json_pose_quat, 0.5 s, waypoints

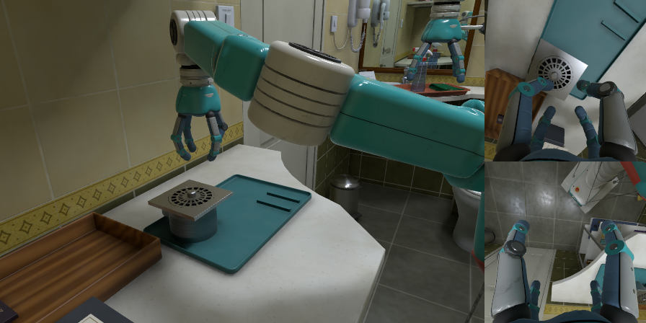R 419 21 288, 0 0 -100, 0 100 0, 126, tips 0 -73 123, 72 0 123, 0 72 123, -72 0 123. L 379 623 186, 1 1 -100, 35 -94 0, 50, tips 0 32 123, 32 0 123, 0 -31 123, -31 0 124. Base. Camera -227 746 400, 88 -30 -36, -33 -94 -2
{"right": {"position": [0.419, 0.021, 0.288], "rotation": [0.001, -0.001, -1.000, 0.000], "gripper": 0.126, "thumb": [0.000, -0.073, 0.123], "index": [0.072, 0.000, 0.123], "middle": [0.000, 0.072, 0.123], "ring": [-0.072, 0.000, 0.123]}, "left": {"position": [0.379, 0.623, 0.186], "rotation": [0.002, -0.984, -0.179, -0.004], "gripper": 0.050, "thumb": [0.000, 0.032, 0.123], "index": [0.032, 0.000, 0.123], "middle": [0.000, -0.031, 0.123], "ring": [-0.031, 0.000, 0.124]}, "base": [0.000, 0.000, 0.000]}

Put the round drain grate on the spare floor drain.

{"done": true}
